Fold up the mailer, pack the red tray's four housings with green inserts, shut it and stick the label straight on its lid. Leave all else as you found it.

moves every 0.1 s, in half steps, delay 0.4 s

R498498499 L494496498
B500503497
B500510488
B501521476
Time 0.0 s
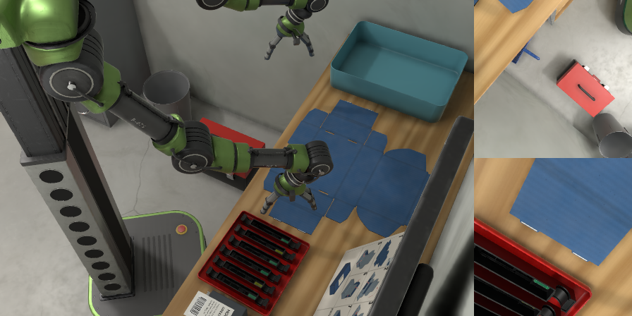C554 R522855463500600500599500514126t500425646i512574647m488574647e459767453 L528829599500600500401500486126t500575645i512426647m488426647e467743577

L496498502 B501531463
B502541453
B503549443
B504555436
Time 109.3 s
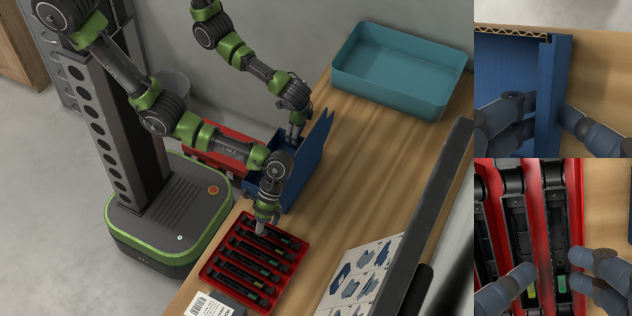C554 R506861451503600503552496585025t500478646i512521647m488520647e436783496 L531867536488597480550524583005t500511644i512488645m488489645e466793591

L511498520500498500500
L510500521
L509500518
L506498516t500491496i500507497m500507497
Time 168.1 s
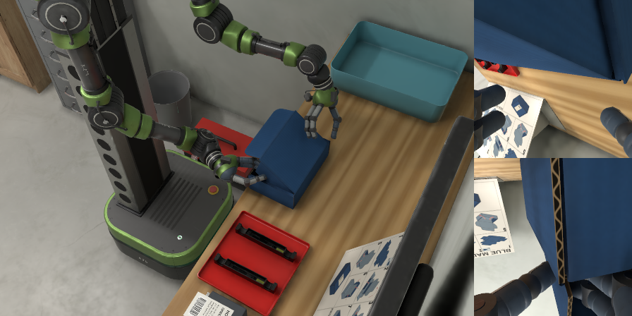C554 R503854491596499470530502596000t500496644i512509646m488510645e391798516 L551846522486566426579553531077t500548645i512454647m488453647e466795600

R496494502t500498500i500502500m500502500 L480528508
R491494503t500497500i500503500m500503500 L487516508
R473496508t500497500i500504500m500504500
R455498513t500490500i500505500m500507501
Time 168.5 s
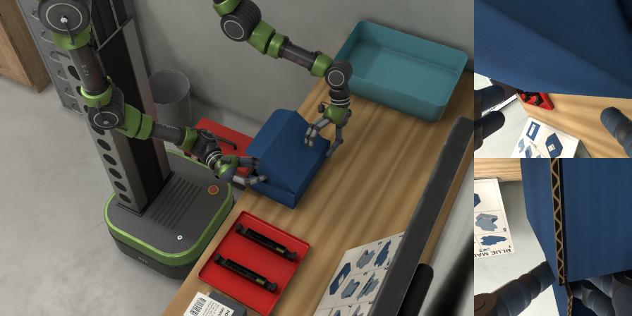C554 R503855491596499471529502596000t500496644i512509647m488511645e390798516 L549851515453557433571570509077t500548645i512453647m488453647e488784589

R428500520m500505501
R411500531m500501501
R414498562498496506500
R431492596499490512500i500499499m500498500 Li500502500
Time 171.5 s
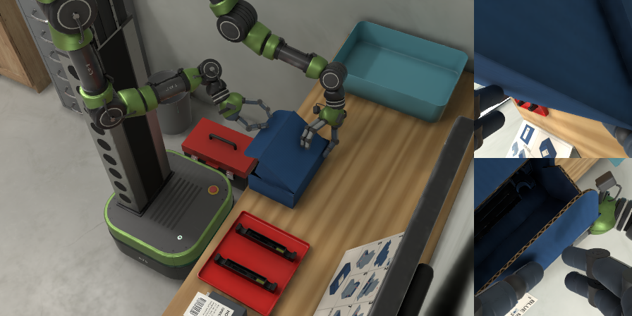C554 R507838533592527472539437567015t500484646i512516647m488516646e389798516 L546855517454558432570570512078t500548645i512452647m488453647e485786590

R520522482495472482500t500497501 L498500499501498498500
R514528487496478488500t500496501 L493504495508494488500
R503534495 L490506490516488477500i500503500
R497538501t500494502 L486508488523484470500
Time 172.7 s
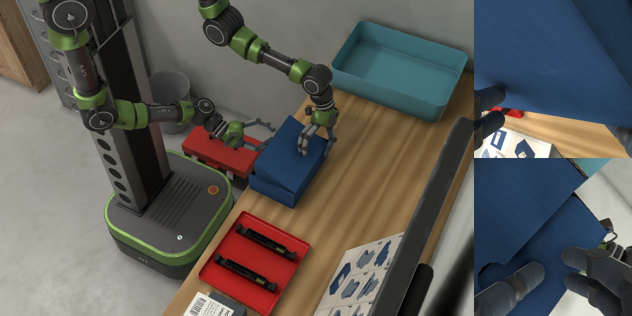C554 R510854530600506500504436577015t500484645i512516647m488516646e385798514 L545857515475575438580552530079t500549645i512454646m488453647e474791591

Lt500497500i500505501m500503500
Rt500498501 Lt500491499i500509500m500507500
Rt500498501 L493506500t500486499i500513500m500511500
R500496500 Lt500489499i500511500m500507500
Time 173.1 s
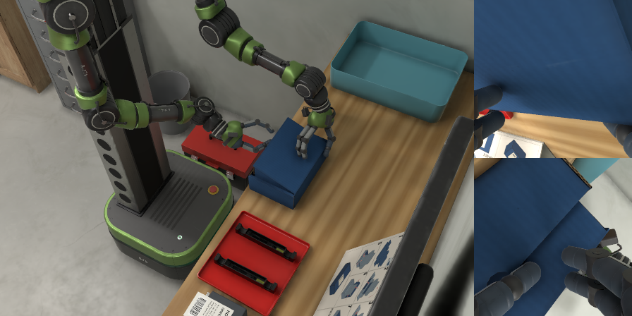C554 R509856531600508497507435576018t500481646i512516647m488516646e386798514 L545857514483579441582545536079t500549646i512451646m488453647e471792591

R490492500t500499501 L492508497t500493500i500511501m500505500
R472490498500502500500 L492508494504498498500t500496500i500509501
R449492462505508511500t500499500 L490508490510494490500t500498500i500508501m500500499
R425498419513514524500t500501499 L489508488516488480500t500499500i500506500m500499500
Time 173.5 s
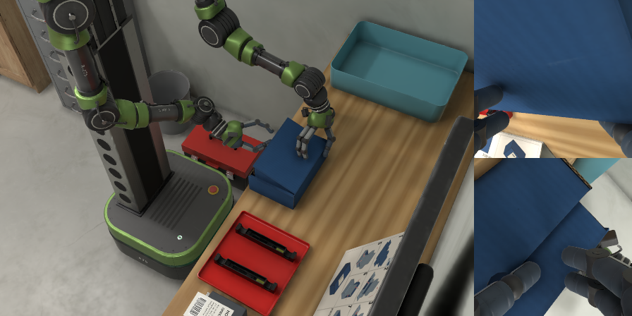C554 R509856531600508497508435576018t500481646i512516647m488516646e386798514 L545857514483579441582544536074t500546646i512452646m488457647e471792591

R412504381523520533500t500502499 L488510489519486476500t500501500m500498500
R410506360530526538500t500502499i500501500 L491508489519486476500m500498500
R415508352534532538500 L497500491t500504500i500498501m500492500
R426508347537536538500 L503490492509496487500
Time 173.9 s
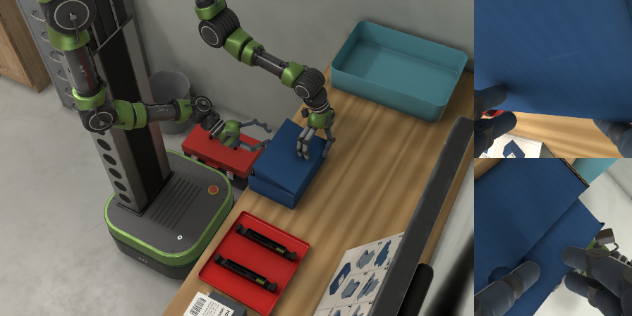C554 R506855530599509496509435576019t500480647i512516647m488516646e383798512 L545857513484580442582543537065t500541645i512455646m488463646e471792591

R437510342540538533500 L507474505514508483500t500504500i500496501m500493500
R446512339542538527500 L506458523527520475500t500502500m500497500
R450514337544538521500 L492456543532514481500t500509500i500491500m500490500
R451512335544536514500 L476462556533502494500t500503500i500497500m500497500
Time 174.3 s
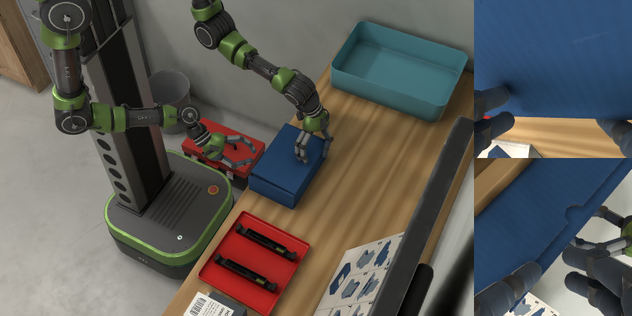C554 R492856510595529487531429563017t500482646i512516647m488516646e366796510 L544858512497586448584531545068t500544645i512457645m488460646e467792590

R450510334545532505500 L466476564529484510500t500510500i500490500m500490500
R448510333545528495500 L462488566526474523500t500503500i500497500m500497500
R444506332541526480500 L454504563521468536500t500511500i500489500m500489500
R438504333534526468500 L449518560516466547500t500516500i500484500m500483500
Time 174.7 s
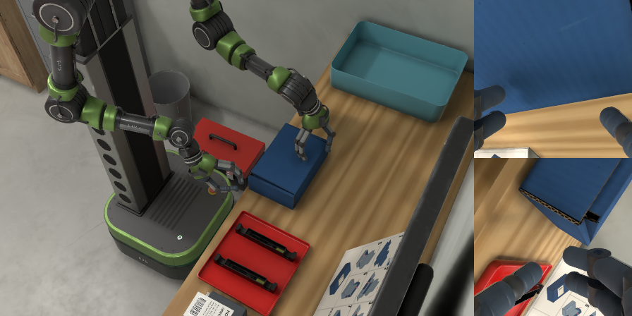C554 R482859484585548477553424538017t500482646i512517647m488516646e363795521 L545854514503591458589517542078t500548646i512453647m488453647e465793590

R428500336525526457500 L446530550511468551500t500518500i500481500m500481500
R425498338517526451500m500501500 L447538541507474549500t500513500
R421496341506526449500 L462542527505484535500
R419496342499526448500 L480542515503492517500
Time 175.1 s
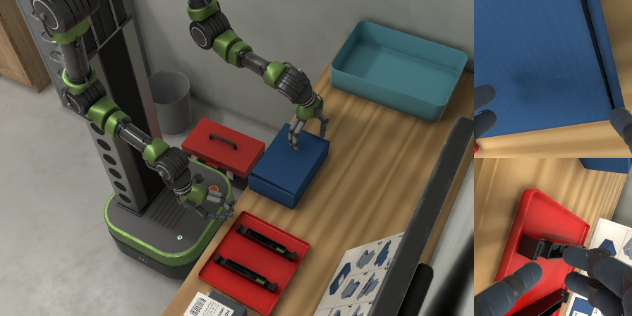C554 R474861458581553477556418509017t500482646i512517647m488516646e375797528 L539851525498596472582517554094t500556646i512445647m488445647e464794591

R418498344491526450500 L492540504
R420502348487526455500 L496536502500500500500
R428502368486526464500t500499500 L499528502
R440502390487522474500 L499524502
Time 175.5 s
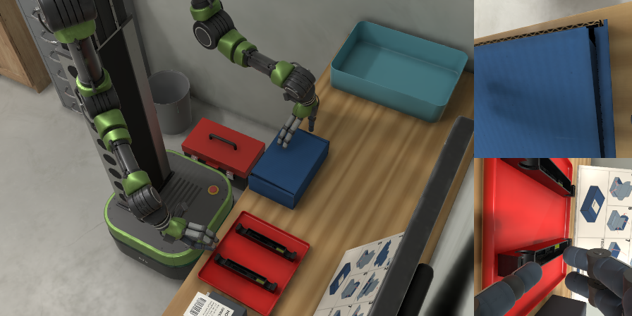C554 R463861433589535472534406493017t500482646i512517647m488517646e386798523 L531857532478594475567533567126t500575646i512426647m488426647e467793591

R455502418490518483500 L499516502i500501500
R466500440492512490500
R479498464 Li500502500
hold
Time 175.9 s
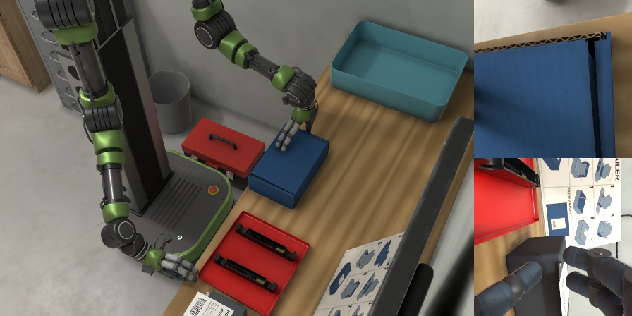C554 R451861409591510459508400495017t500482646i512517647m488517646e390798507 L530863532476594476565534568126t500575646i512425647m488426647e468793590

Lm500502501
hold
R499498502 Li500503502m500503501
hold
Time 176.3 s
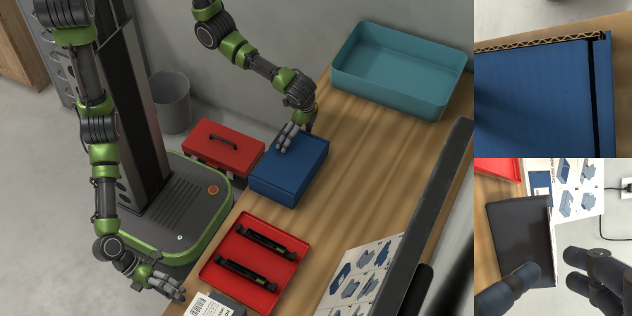C554 R444861397587500451500400499018t500482646i512517647m488517646e390797497 L530864532476594475565535567126t500575646i512425646m488425646e468792590

hold
Lm500503501
Li500503501m500503501
R501498506
Li500503501m500503501
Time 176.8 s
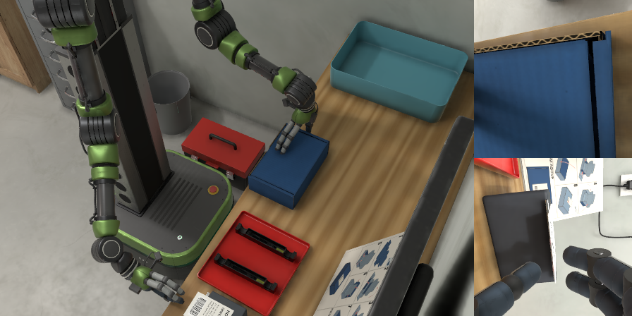C554 R444861396587500451500400500018t500482646i512517647m488517646e390796497 L530864532476594475565535567126t500575646i512425646m488425646e468792590

Li500503501
Lm500503501
hold
Li500503501
R499498502 Lm500504502
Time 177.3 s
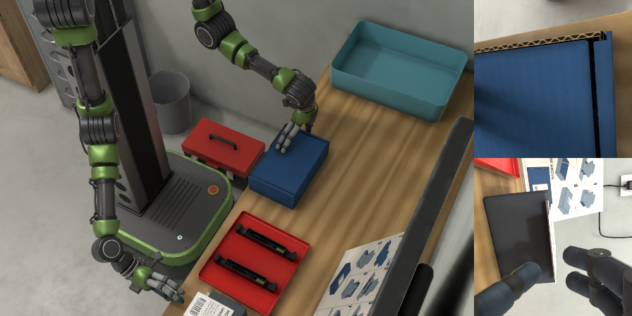C554 R444861397587500451500400500018t500482646i512517647m488517646e390797497 L530864532476594475565535567126t500575646i512426647m488426646e468792590

R507498497 L498492503
R520498489 L495472504
R534498479 L494462505
R541498475 L494468505i500499500m500501500
R539498478 Lm500498499
R526498487 Lm500497499
L499496502
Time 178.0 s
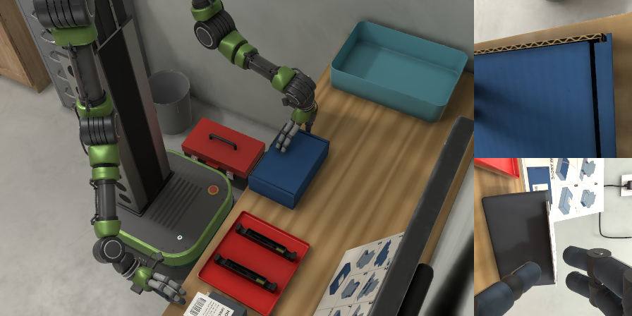C554 R445861396587500451500400500018t500481646i512517647m488517646e390796496 L530863532476594475565534568126t500575646i512428647m488428648e467793590

hold
R500496500t500505500i500494500m500495500 Li500499500
hold
Rt500505500
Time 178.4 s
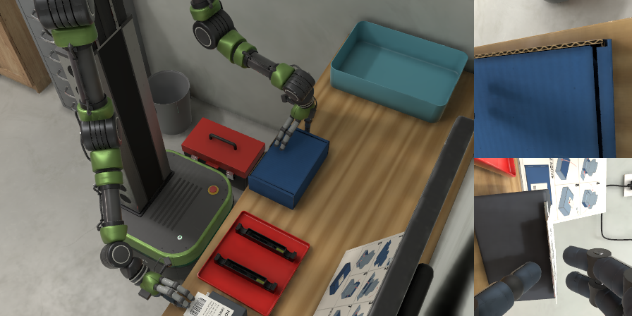C554 R451861392587500451500400500018t500481646i512517647m488517646e392795491 L530860533476594476565534568126t500575646i512427647m488427647e466793591

Rt500505500i500494500m500495500
Rt500505500i500494500m500495500
Rt500505500i500494500m500495500
Rt500505500i500495500m500495500
